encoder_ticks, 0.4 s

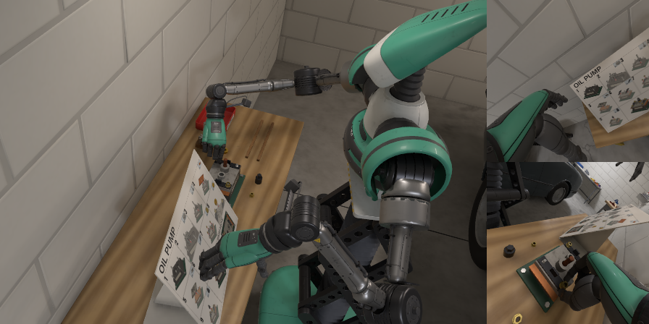R joints 46 37 -48 80 90 -81 -74, 471 -145 87, 0 1 -100, -17 99 1, 5, tips 16 31 124, 16 59 124, 7 44 70, -10 40 62, -21 40 56. L joints 2 57 41 118 66 -101 4, 373 465 342, 0 0 -100, -100 0 0, 96, tips 15 12 123, 21 -106 124, 4 -106 125, -13 -107 122, -28 -104 102. Torso joints 370. Base. Camera 390 1023 1132, 0 -74 -67, -99 -9 11
2569,2473,1505,2957,3069,1125,1211,5,16,31,124,16,59,124,7,44,70,-10,40,62,-21,40,56,2067,2692,2515,3387,2801,896,2092,96,15,12,123,21,-106,124,4,-106,125,-13,-107,122,-28,-104,102,370,0,0,2048

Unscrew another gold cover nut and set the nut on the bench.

2476,2556,1538,3123,2945,1310,1574,5,16,32,124,16,60,124,7,44,70,-10,40,62,-21,40,55,2066,2691,2517,3389,2801,895,2092,96,15,12,123,21,-106,124,4,-106,125,-13,-107,122,-28,-104,102,370,0,0,2048
